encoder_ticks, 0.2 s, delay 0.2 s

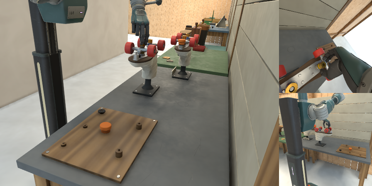R joints 118 9 -119 107 91 -91 148, 480 -3 1037, 0 1 -100, 52 -85 -1, 33, tips 15 23 124, 24 70 126, 6 70 126, -10 42 60, -21 39 55. Torso joints 733. Base. Camera 814 -921 1199, -32 86 -40, 93 36 5
3390,2153,689,3265,3086,1011,3737,33,15,23,124,24,70,126,6,70,126,-10,42,60,-21,39,55,733,0,0,2048

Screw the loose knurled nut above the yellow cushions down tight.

3385,2227,697,3374,2912,1092,3560,32,15,23,124,23,70,125,6,71,126,-10,41,64,-21,39,56,734,0,0,2048
